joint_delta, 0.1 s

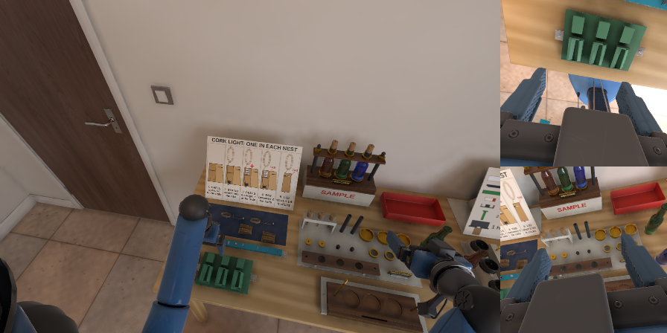R joints 31 -12 145 25 -83 -22, 453 -328 406, 82 0 -57, 0 -100 0, 94. L joints 0 1 113 0 -113 0, 428 215 214, 0 0 -100, 0 -100 0, 94. Torso joints 845. Base. Camera 110 14 969, 67 12 -73, 18 -98 0

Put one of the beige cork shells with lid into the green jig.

R499499501499500501500 L501499501500500499500 B522493499
